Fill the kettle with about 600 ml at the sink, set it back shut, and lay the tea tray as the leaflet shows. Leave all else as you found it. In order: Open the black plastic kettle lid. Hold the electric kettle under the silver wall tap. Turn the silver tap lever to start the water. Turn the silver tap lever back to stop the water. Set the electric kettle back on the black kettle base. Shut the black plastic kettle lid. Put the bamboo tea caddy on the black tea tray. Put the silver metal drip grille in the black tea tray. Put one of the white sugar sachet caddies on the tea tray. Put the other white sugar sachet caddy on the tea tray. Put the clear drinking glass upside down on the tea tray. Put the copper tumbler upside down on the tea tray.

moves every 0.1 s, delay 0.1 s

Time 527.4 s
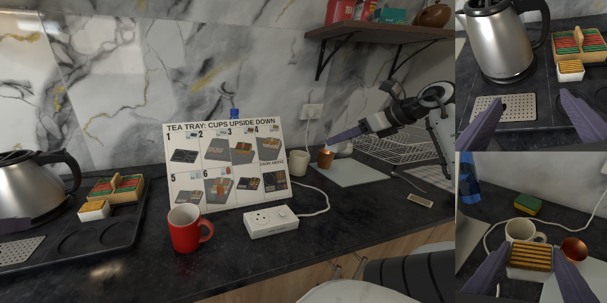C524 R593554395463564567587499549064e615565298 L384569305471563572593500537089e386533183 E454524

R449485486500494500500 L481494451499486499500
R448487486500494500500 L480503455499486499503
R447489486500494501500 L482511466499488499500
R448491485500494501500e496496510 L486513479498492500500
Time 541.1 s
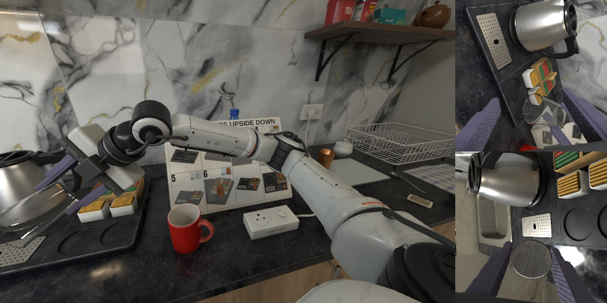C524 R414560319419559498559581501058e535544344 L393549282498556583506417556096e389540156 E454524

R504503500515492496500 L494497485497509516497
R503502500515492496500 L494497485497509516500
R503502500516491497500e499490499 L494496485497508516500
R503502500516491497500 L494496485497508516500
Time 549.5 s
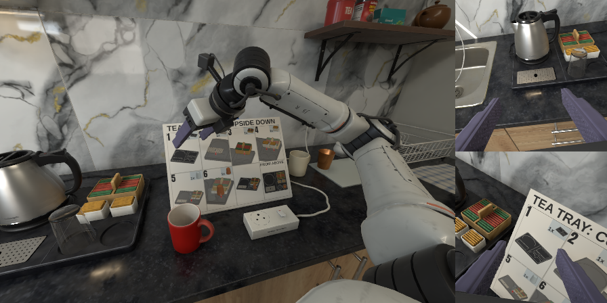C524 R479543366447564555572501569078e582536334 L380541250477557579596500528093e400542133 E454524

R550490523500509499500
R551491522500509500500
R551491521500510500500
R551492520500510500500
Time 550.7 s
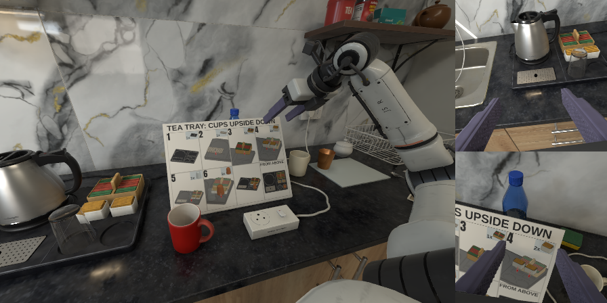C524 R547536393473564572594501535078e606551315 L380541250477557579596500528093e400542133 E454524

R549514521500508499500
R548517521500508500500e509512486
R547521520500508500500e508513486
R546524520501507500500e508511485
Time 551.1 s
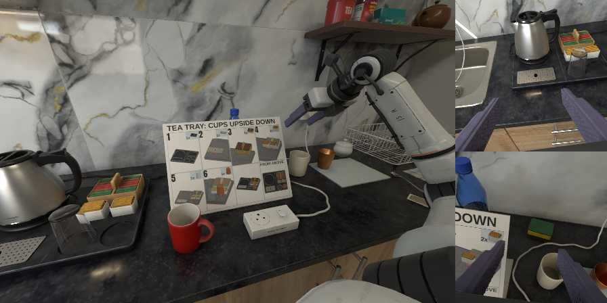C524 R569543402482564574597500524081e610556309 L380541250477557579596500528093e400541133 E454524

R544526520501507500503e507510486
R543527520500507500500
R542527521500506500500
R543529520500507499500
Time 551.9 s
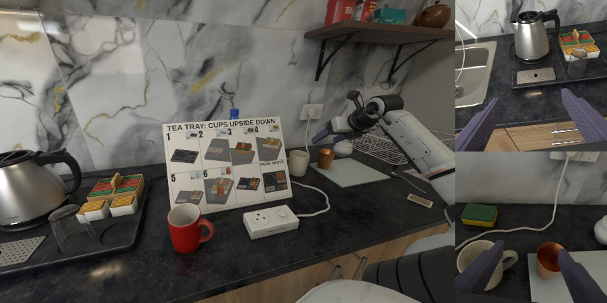C524 R609569421497564577600500504084e613560303 L380541250477557579596500528093e400542133 E454524

R521514510500504500500e499499501
R510507505e499500502
hold
hold
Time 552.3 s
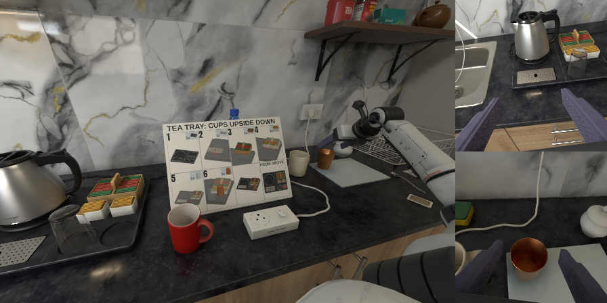C524 R615573424500564576600500500087e613560303 L380541250477557579596500528093e400542133 E454524

hold
hold
hold
R500510504
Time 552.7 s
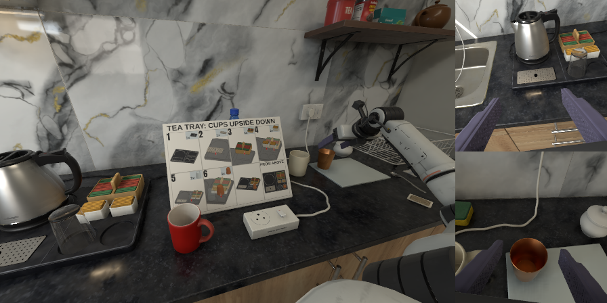C524 R615573424500564577600500500087e613560303 L380541250477557579596500528093e400542133 E454524

R499520509
R499525511
R498524511
R499520510
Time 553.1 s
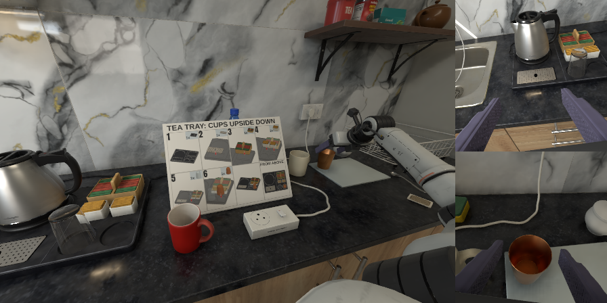C524 R614584429500564576600500500087e612560304 L380541250477557579596500528093e400542133 E454524

R499515509
R500508506
Re498503502
hold
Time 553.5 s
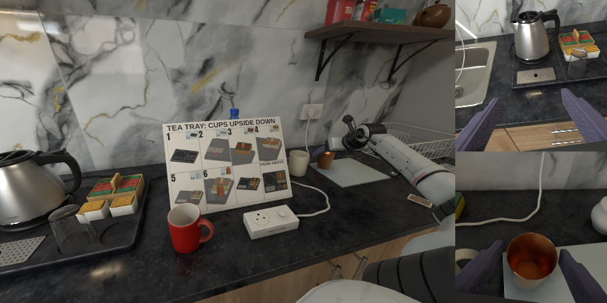C524 R614587431500564577600500500087e611560306 L380541250477557579596500528093e400542133 E454524

R500500499500500500460
R500500499500500499460
R500500500500500499460
R500500500500500500500
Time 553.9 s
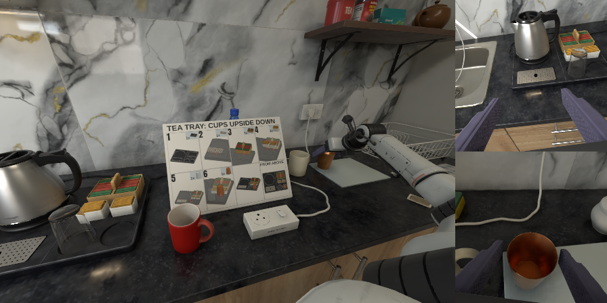C524 R614587430500564577600499500084e611561306 L380541250477557579596500528093e400542133 E454524

R500500500500500500460
R500500500500500500460
R500500500500500500490
R500500500500500500490
R500500500500500500490
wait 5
R500488500
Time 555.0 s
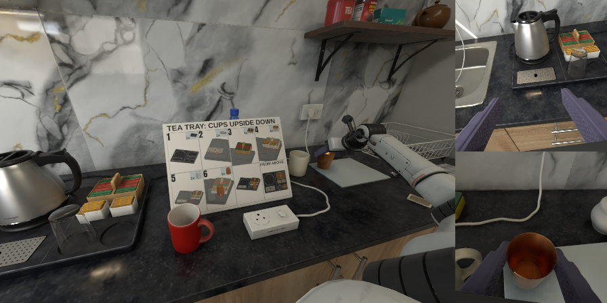C524 R614587430500564577600500500066e611561306 L380541250477557579596500528093e400542133 E454524

R500476499500500501500
R496469489497500503500
R493470478493499506500
R489480467490499509500e501499499
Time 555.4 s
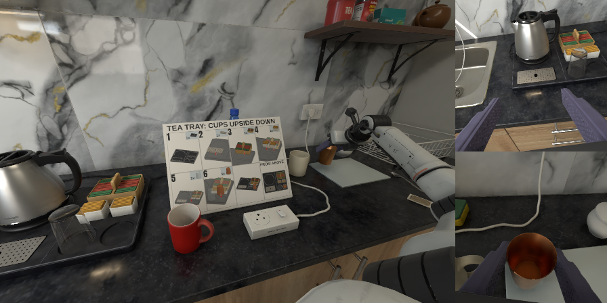C524 R613577427498567574600503500066e611558307 L380541250477557579596500528093e400542133 E454524

R486491459488499511500e502505495
R482495454486499512500e503504493
R477495454486499512500e503502494
R469495456487499512500e503503494
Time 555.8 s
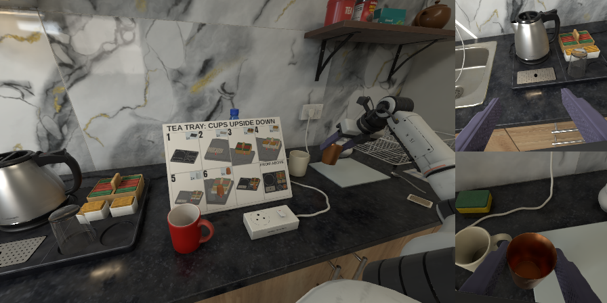C524 R606572409485578561598519499066e613560304 L380541250477557579596500528093e400542133 E454524

R461495460488498512500e501504497
R455497465489498510500e500503499
R451497471491499509500e500501500
R449497474492499508500e499502501
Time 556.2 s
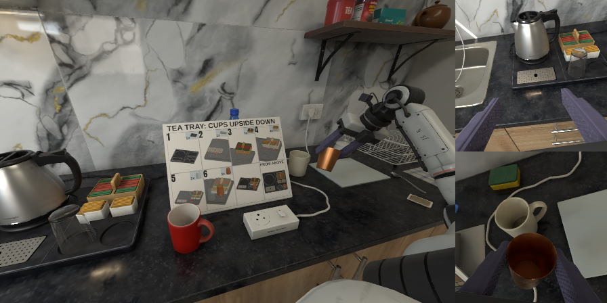C524 R589570393472583548594534497066e613561302 L380541250477557579596500528093e400542133 E454524

R448497476493499507500e498501503
R448497477493499507500e498500504
R448498477493499508500e497499506 L500501501500500499500
R448497477493499508500e497498506 L502501504501499496500
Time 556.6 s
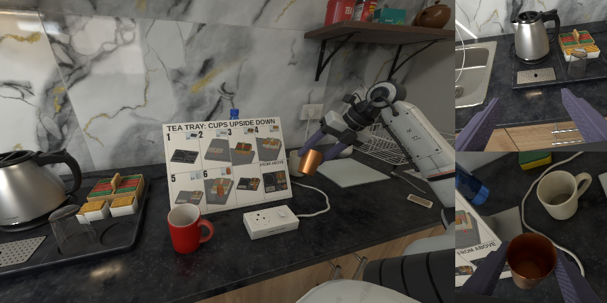C524 R567569383463584539590543493066e612561304 L380541250477557579596500528093e400542133 E454524

R448497476493499507500e496497508 L504501507501496493500
R448497476493499507500 L506503511502494489500
R448497477493499508500 L507503515503492485500
R448496477493499508500 L508503516503492484500
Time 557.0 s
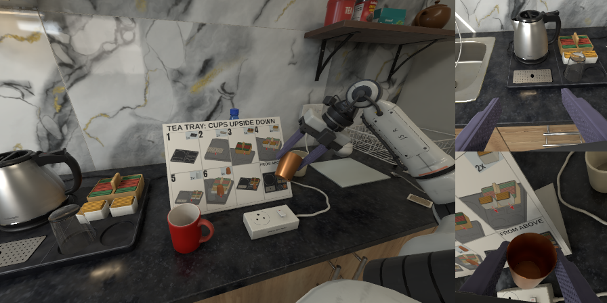C524 R544568373454583531585551489066e611559307 L382542254479558579593486535093e398541137 E454524

R448496477493499507500 L508504516502492484500
R449496477494499507500e492493513 L508504516503491484500
R449496477494499508500e491495514 L508503516503491484500
R449496477493499508500 L509503516503492484500
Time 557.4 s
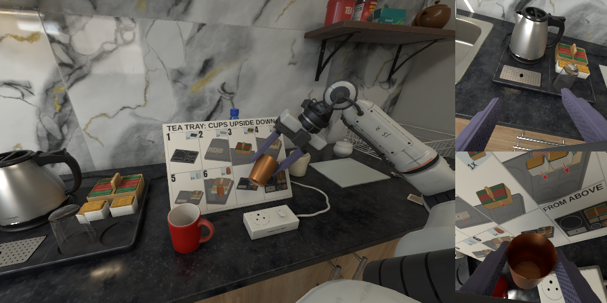C524 R522566363445581523580558485066e608556313 L385544261484560578581463545093e394540143 E454524

R448497477493499507500 L508503516503492484500
R448495477494499507500 L508503516503492484500
R449495477494500507500 L509502516503491484500e495496512
R449495478494500508500 L509502516503491484500e496495511
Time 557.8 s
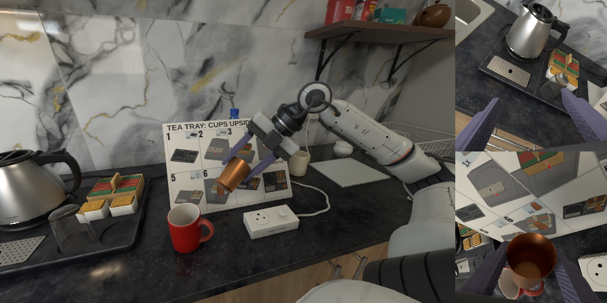C524 R500564353437577515574564480066e602549320 L389545268489560579563443553093e391539149 E454524

R449496478494499508500 L508503516503492484500
R448495478494499507500 L508503517503492484500
R448495479494500507500 L508503517503492484500
R449495480494500507500 L508503516503492484500
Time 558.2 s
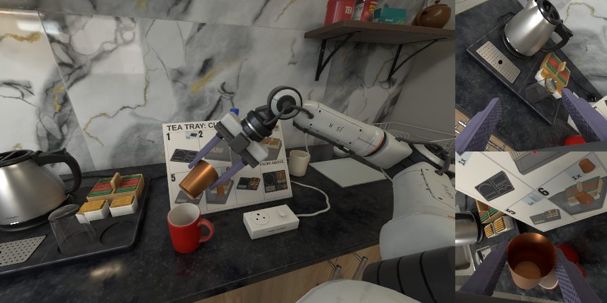C524 R477562343430571507567569474066e592542329 L393546276493559580539427557093e389538155 E454524

R449495480494500507500e472481517 L508502516503491484500
R448494480495501507500 L509502516503491484500
R448493481495501507500 L509503516503492484500
R448495481495500507500 L508503516503492484500
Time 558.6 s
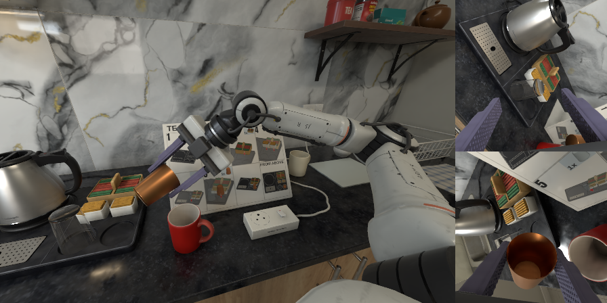C524 R455561334424565502561573467066e577534337 L397547283497557582512419557093e388538160 E454524

R448494481495500507500 L507502517503492484500
R449494481495500507500e459486509 L508502517503492484500
R449494482495500507500 L508502516503491484500
R450494482495501507500 L508502516503491484500
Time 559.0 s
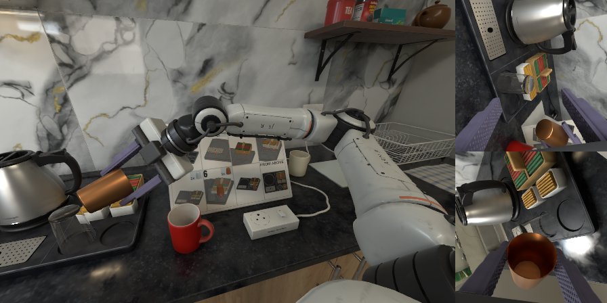C524 R432559326418557497554575462066e559528341 L400548290500554584484417553093e387539165 E454524

R453494483495501506500 L508503517503492484500
R462494487496500505500 L507505521502492485500
R473496491497500504500 L507508524502493487500
R486497496e489497499 L505511527502496492500
